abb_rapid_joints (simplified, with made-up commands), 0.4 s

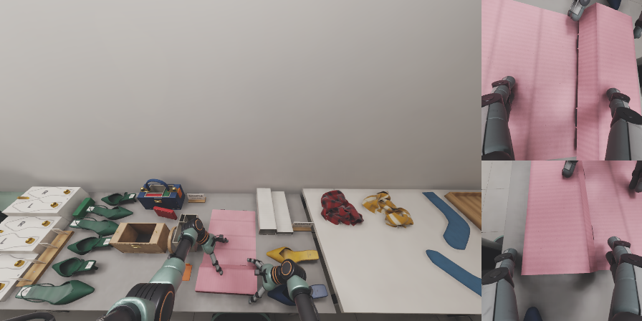R joints -15 -7 78 35 -65 -17, 297 -48 37, 7 61 -79, 100 -4 5, 126, tips 0 -75 146, 12 74 147, -12 74 146. L joints 13 -3 50 29 -78 -8, 394 90 38, -20 -51 -83, -98 4 21, 126, tips 0 75 145, 12 -74 147, -12 -78 145. Torso joints 898. Base. Head 0 43. Camera 133 0 925, 73 0 -68, 0 -100 0
T_ROB_R: MoveAbsJ [-15.4,-6.5,78.3,35.4,-64.5,-16.6], v10, fine, tool0;
T_ROB_R: g_MoveTo 126.1;
T_ROB_R: Set_thumb [0.0,-75.1,145.7];
T_ROB_R: Set_index [11.5,73.7,147.0];
T_ROB_R: Set_middle [-11.5,74.0,146.4];
T_ROB_L: MoveAbsJ [13.2,-2.9,50.2,29.0,-77.8,-7.8], v10, fine, tool0;
T_ROB_L: g_MoveTo 126.1;
T_ROB_L: Set_thumb [0.0,75.5,145.3];
T_ROB_L: Set_index [11.5,-74.4,146.5];
T_ROB_L: Set_middle [-11.5,-78.2,145.0];
Set_torso [897.6];
Set_base [0.0,0.0,0.0];
Set_head [0.1,43.1];

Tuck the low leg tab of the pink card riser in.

T_ROB_R: MoveAbsJ [-15.1,-6.6,77.8,35.3,-64.3,-16.6], v10, fine, tool0;
T_ROB_R: Set_thumb [0.0,-70.1,145.7];
T_ROB_R: Set_index [11.5,68.7,147.0];
T_ROB_R: Set_middle [-11.5,69.0,146.4];
T_ROB_L: MoveAbsJ [14.1,-2.9,47.9,29.1,-77.7,-7.9], v30, fine, tool0;
T_ROB_L: g_MoveTo 119.6;
T_ROB_L: Set_thumb [0.0,72.5,146.7];
T_ROB_L: Set_index [11.5,-73.6,146.1];
T_ROB_L: Set_middle [-11.5,-69.6,148.1];
Set_head [0.0,43.2];
